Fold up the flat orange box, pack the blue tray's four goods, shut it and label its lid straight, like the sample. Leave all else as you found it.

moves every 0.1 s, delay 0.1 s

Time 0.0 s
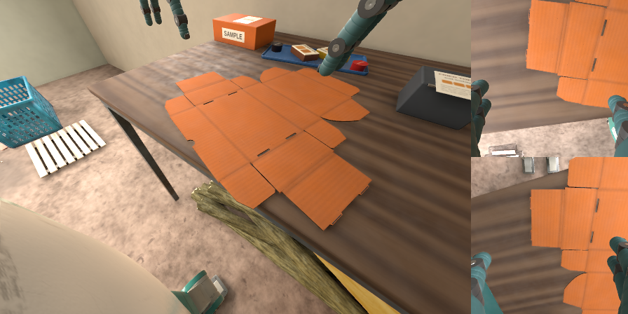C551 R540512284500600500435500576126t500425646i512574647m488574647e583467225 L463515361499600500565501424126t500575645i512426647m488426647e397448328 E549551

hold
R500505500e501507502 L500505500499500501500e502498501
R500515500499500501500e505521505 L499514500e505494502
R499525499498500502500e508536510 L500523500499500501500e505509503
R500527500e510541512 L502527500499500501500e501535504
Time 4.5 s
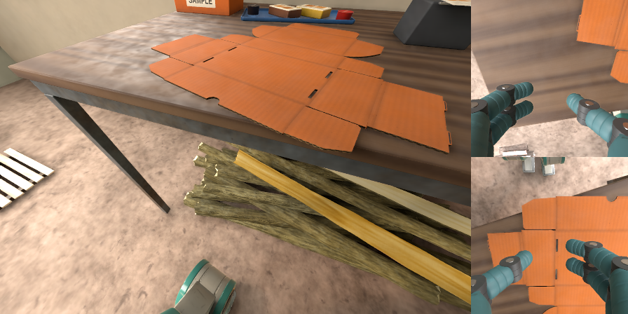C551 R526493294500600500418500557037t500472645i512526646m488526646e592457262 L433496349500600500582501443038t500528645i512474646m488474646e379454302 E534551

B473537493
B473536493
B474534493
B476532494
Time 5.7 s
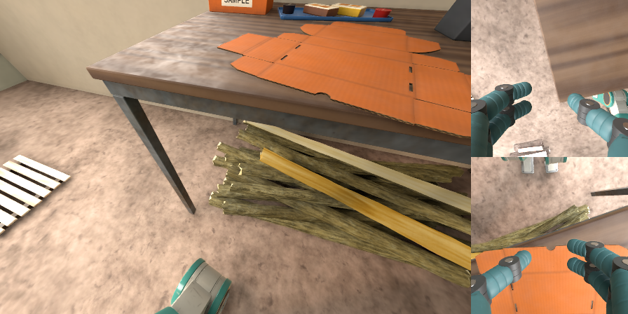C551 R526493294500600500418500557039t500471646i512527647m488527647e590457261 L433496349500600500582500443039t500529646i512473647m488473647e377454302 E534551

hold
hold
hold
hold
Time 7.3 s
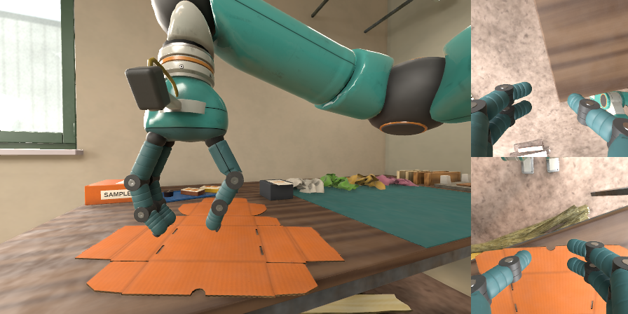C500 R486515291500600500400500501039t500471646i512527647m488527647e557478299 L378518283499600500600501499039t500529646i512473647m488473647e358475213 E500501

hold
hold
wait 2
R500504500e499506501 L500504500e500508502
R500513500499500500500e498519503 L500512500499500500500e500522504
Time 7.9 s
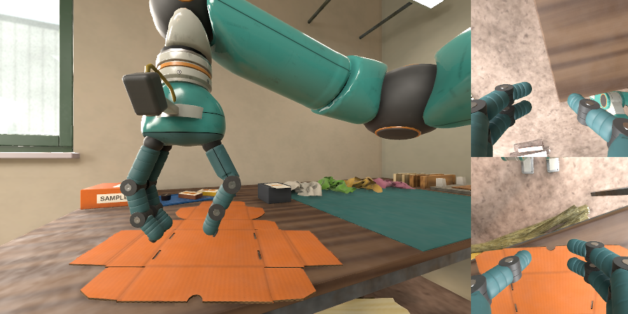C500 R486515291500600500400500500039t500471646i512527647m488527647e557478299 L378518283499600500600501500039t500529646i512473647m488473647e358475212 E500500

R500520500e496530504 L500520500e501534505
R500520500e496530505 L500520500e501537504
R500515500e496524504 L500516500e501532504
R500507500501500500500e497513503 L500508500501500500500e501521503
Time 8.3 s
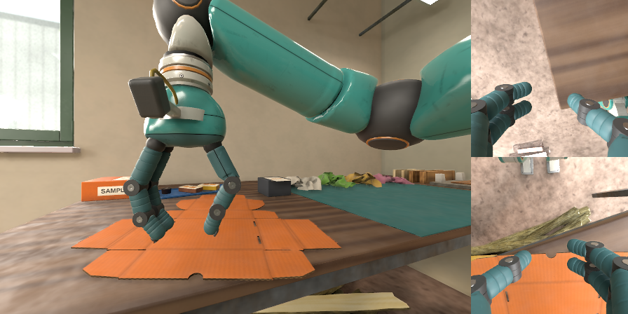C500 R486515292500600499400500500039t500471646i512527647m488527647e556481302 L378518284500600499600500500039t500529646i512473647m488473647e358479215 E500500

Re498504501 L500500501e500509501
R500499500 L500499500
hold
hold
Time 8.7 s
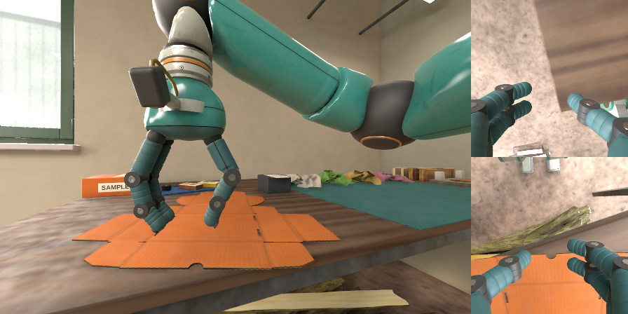C500 R486513292500600500400500500039t500471646i512527647m488527647e555482303 L378516284500600500600500500039t500529646i512473647m488473647e359482216 E500500

hold
hold
R499501502501500501500
R498502504502499501500
R497502507504497502500
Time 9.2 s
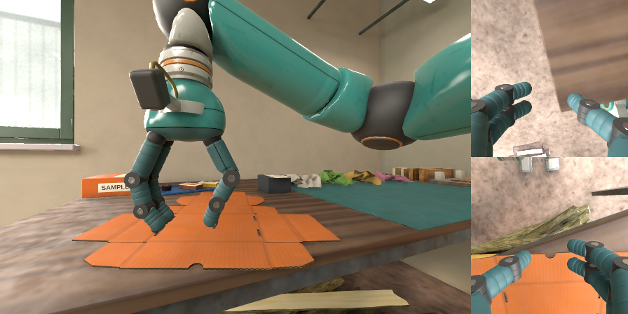C500 R486514292499600500400499500039t500471646i512527647m488527647e555482303 L378516284500600500600500500039t500529646i512473647m488473647e359482216 E500500

R496502510505496504500
R495502513507495505500
R494502516509493505500
R493501519511492505500
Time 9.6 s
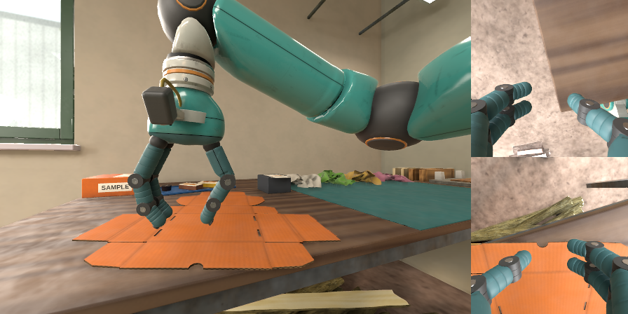C500 R484514298493599509400494493039t500471646i512527647m488527647e556482303 L378516284500600500600500500039t500529646i512473647m488473647e359482216 E500500

R492500523513491506500
R492499526515489506500
R491497528517487506500
R491494530519485505500
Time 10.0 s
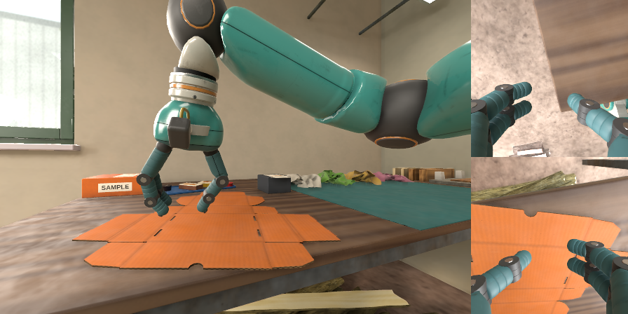C500 R480514308482595527404489476039t500471646i512527647m488527647e560481303 L378516284500600500600500500039t500529646i512473647m488473647e359482216 E500500

R491490531522484504500
R492486532525482502500
R492482531528480501500
R493478531530479499500e516495498
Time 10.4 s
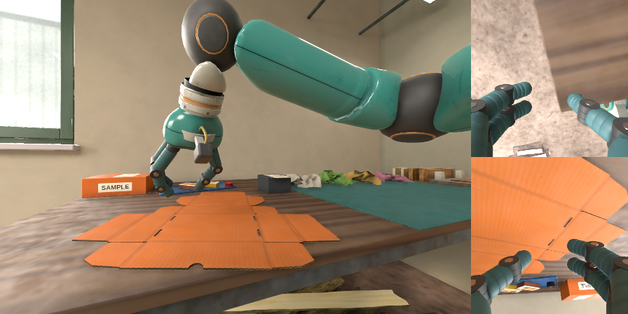C500 R476510321470583548412495453039t500471646i512527647m488527647e565479303 L378516284500600500600500500039t500529646i512473647m488473647e359482216 E500500

R493474528533479496500e516497498
R494471524536478494500e517497498
R494468519538477491500e519496497
R495465513540478488500e519495496
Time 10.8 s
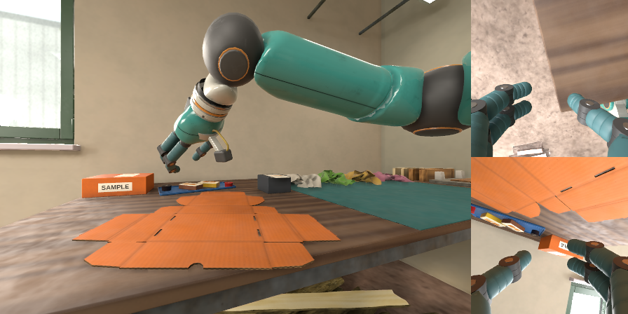C500 R473498334454555569432528432039t500471646i512527647m488527647e573477302 L378516284500600500600500500039t500529646i512473647m488473647e359482216 E500500

R495464505544478486500e519495496
R496466498546479483500e520497495
R496466490548480481500e520495494
R496468482550481479500e521494494
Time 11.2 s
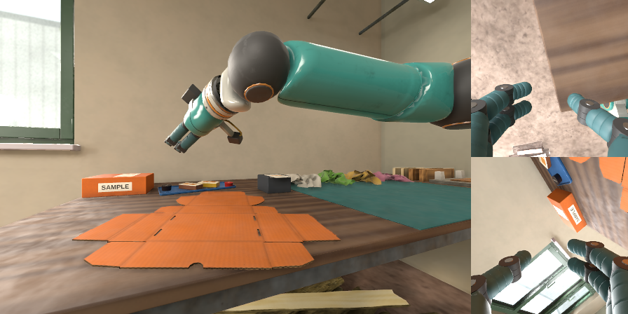C500 R470480336435515574470585457039t500471646i512527647m488527647e581475301 L378516284500600500600500500039t500529646i512473647m488473647e359483216 E500500

R496476474551482478500e521496494
R496479467551482480500e520496492
R495483460549482483500e519497492
R495491456545481485500e517501492
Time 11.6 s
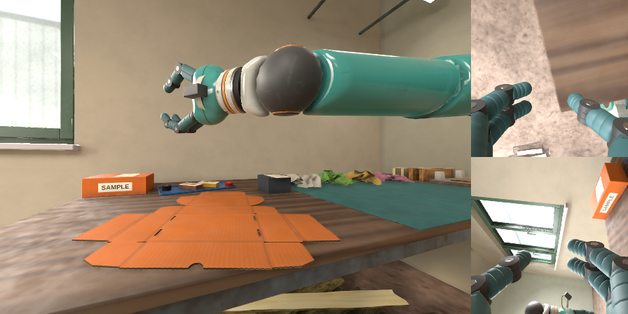C500 R467469323417488554502597526039t500471646i512527647m488527647e590472298 L378516284500600500600500500039t500529646i512473647m488473647e359483216 E500500

R495500453542480486500e515501493
R496507454536478487500e512499494
R494513460522477487500e507497497
R492515472505479486500e500495500
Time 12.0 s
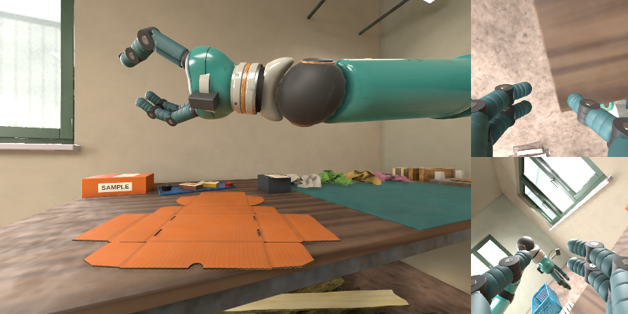C500 R465470302402486517503566575039t500471646i512527647m488527647e596471295 L378516284500600500600500500039t500529646i512473647m488473647e359482216 E500500

R493517482495482484500e497493501
R497520488492485481500e497493501
R502524495492489478500e495493502
R506526500492493477500e496493502
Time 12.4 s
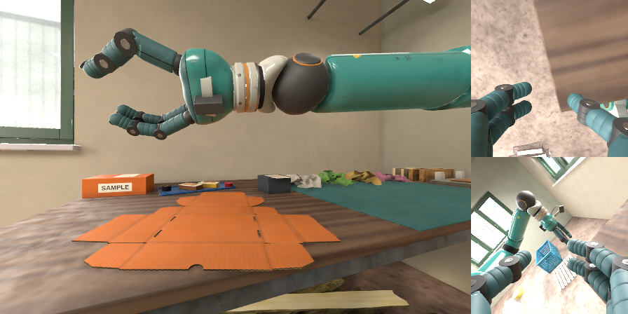C500 R463478295400507494500569573039t500471646i512527647m488527647e595469295 L378517284500600500600500500039t500529646i512473647m488473647e359482216 E500500

R510527506492498475500e497491501
R513525511493502475500e496491501
R516525516494505475500e495493502
R519523520495508476500e497492501
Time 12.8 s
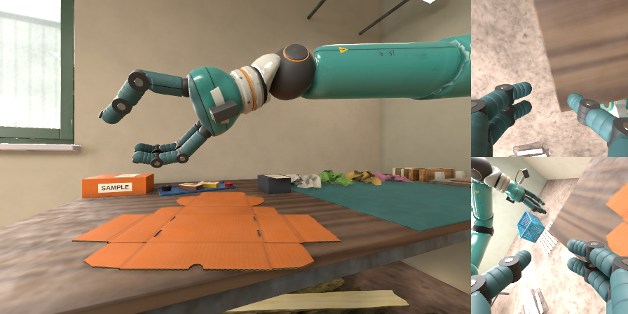C500 R468491298411544487527573563039t500471646i512527647m488527647e594465296 L378517284500600500600500500039t500529646i512473647m488473647e359482216 E500500

R522519523496511477500e496492501
R524516525496513478500e496493501
R525514525497514479500e496493501
R524509525498515482500e495492501
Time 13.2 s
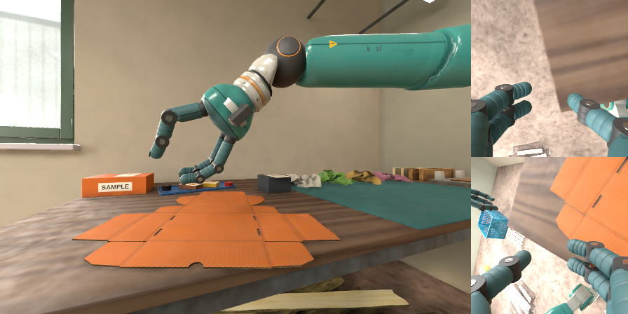C500 R478499308429571496559562551039t500471646i512527647m488527647e593463296 L378516284500600500600500500039t500529646i512473647m488473647e359482216 E500500

R525508524499516483500e496494501
R525504523500516485500e498493500
R524501522500516487500e498494500
R523501520500515488500e496496501
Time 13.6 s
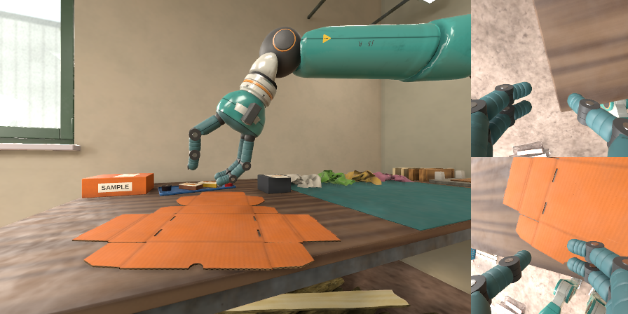C500 R488503317447584508580547536039t500471646i512527647m488527647e592460296 L378516284500600500600500500039t500529646i512473647m488473647e359482216 E500500

R520500517501514490500e496496501
R518498515501512492500e498495500
R517498513501511493500e499497500
R514497510501509494500e499497500
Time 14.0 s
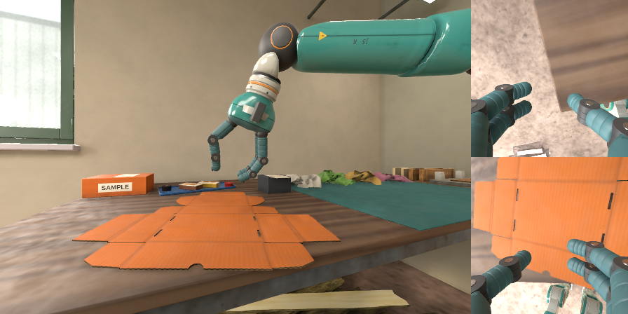C500 R499503326464591519593533516039t500471646i512527647m488527647e591458296 L378517284500600500600500500039t500529646i512473647m488473647e359482216 E500500

R510498507501507495500e498500501
R507498505501505497500
R504500503500504498500
hold
